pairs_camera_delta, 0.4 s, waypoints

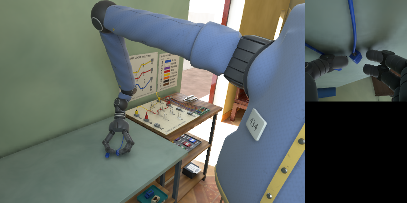R -180 264 1062, -3 96 -29, 97 -4 -22, 29, tips 0 -26 158, 15 27 162, -15 25 160. Base. Camera 684, 5 -92 -40

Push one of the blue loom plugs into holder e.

position x=+1 y=+3 z=+5 rotation rx=-0.1 ry=-0.3 rz=-0.3 grip=+1 thumb thumb_x=+0 thumb_y=+0 thumb_z=+0 index index_x=+0 index_y=+1 index_z=+1 middle middle_x=+0 middle_y=-1 middle_z=+0
